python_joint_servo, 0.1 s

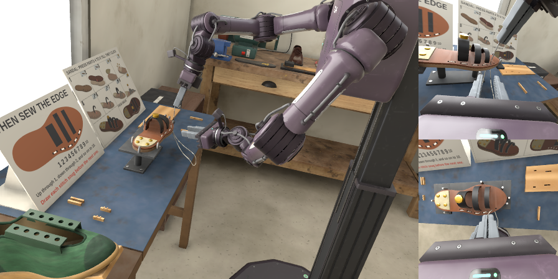R joints 66 28 -72 85 -75 -28 -48, 561 -62 197, 26 16 -95, 9 -99 -14, 1. L joints 32 24 -100 85 54 -25 -125, 504 -27 115, 90 -37 -24, -33 -93 18, 24. Torso joints 861. Base. Camera 269 1064 646, 13 -89 -44, -97 -21 14
right.servo_j([1.143, 0.482, -1.260, 1.476, -1.306, -0.487, -0.831])
right.gripper.move(0.001)
left.servo_j([0.557, 0.423, -1.751, 1.479, 0.947, -0.435, -2.185])
left.gripper.move(0.024)
torso.move(0.861)
base.move(0.000, 0.000, 0.000)

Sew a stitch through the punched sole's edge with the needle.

right.servo_j([1.104, 0.562, -1.221, 1.511, -1.234, -0.363, -0.810])
right.gripper.move(0.000)
left.servo_j([0.598, 0.558, -1.765, 1.588, 0.839, -0.306, -2.049])
left.gripper.move(0.029)
